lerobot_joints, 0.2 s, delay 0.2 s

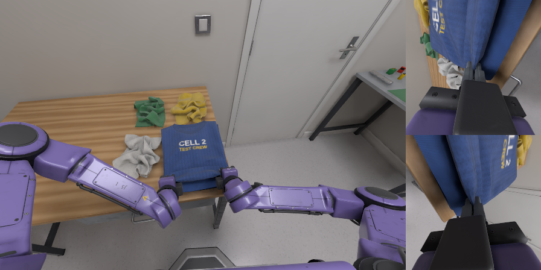R joints 48 49 95 135 -143 -98 22, 429 -101 888, 70 7 -71, 70 7 71, 8. L joints 99 28 49 136 -120 -101 72, 407 105 887, 70 7 -71, -71 -8 -70, 8. Torso joints 779. Base. Head -3 50. Camera 127 -4 1491, 64 -3 -77, -5 -100 0
{"right_j1.pos": 47.6, "right_j2.pos": 49.5, "right_j3.pos": 95.2, "right_j4.pos": 135.3, "right_j5.pos": -143.0, "right_j6.pos": -98.4, "right_j7.pos": 22.3, "right_grip.pos": 9, "left_j1.pos": 99.5, "left_j2.pos": 27.9, "left_j3.pos": 48.6, "left_j4.pos": 135.7, "left_j5.pos": -120.1, "left_j6.pos": -101.4, "left_j7.pos": 71.7, "left_grip.pos": 8, "t1.pos": 778.9, "forward.pos": 0.0, "left.pos": 0.0, "turn_left.pos": 0.0, "pan.pos": -3.0, "tilt.pos": 50.0}

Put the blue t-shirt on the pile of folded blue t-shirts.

{"right_j1.pos": 47.2, "right_j2.pos": 49.9, "right_j3.pos": 94.9, "right_j4.pos": 136.5, "right_j5.pos": -142.8, "right_j6.pos": -99.4, "right_j7.pos": 23.1, "right_grip.pos": 6, "left_j1.pos": 98.9, "left_j2.pos": 27.2, "left_j3.pos": 48.5, "left_j4.pos": 136.6, "left_j5.pos": -119.6, "left_j6.pos": -103.3, "left_j7.pos": 73.7, "left_grip.pos": 5, "t1.pos": 778.9, "forward.pos": 0.0, "left.pos": 0.0, "turn_left.pos": 0.0, "pan.pos": -3.0, "tilt.pos": 50.0}
